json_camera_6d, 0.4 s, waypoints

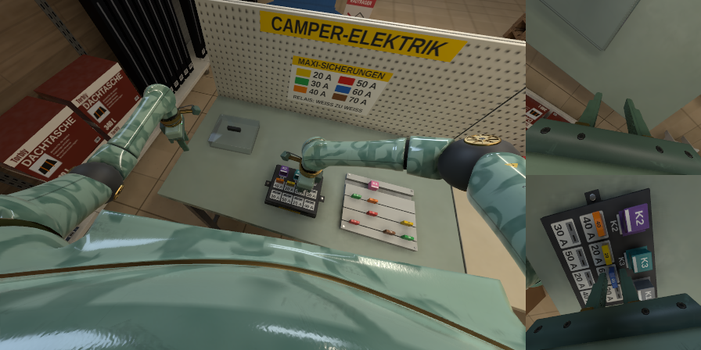R 143 40 696, -1 47 88, 30 -84 45, 23. L -300 -124 735, 0 47 88, 21 86 -46, 40. Base. Camera 686, 0 -47 -88
{"right": {"position": [0.143, 0.040, 0.696], "rotation": [-0.955, -0.267, 0.130, 0.297, -0.840, 0.455], "gripper": 0.023}, "left": {"position": [-0.300, -0.124, 0.735], "rotation": [0.979, -0.182, 0.097, 0.206, 0.862, -0.463], "gripper": 0.040}, "base": [0.000, 0.000, 0.000]}

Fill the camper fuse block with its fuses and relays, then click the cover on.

{"right": {"position": [0.173, 0.032, 0.672], "rotation": [-0.955, -0.266, 0.130, 0.296, -0.840, 0.455], "gripper": 0.023}, "left": {"position": [-0.300, -0.124, 0.735], "rotation": [0.979, -0.182, 0.097, 0.206, 0.862, -0.463], "gripper": 0.040}, "base": [0.000, 0.000, 0.000]}
